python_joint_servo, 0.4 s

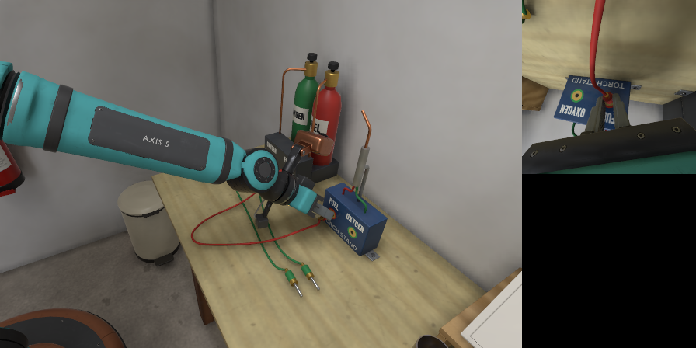R joints 7 4 115 -36 13 15, 811 -120 55, 74 -22 -64, -2 94 -35, 15. Camera 428 -493 542, 40 70 -60, 88 -48 2
arm.servo_j([0.119, 0.071, 2.013, -0.632, 0.228, 0.265])
arm.gripper.move(0.015)

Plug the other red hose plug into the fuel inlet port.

arm.servo_j([0.119, 0.065, 2.021, -0.643, 0.219, 0.276])
arm.gripper.move(0.030)
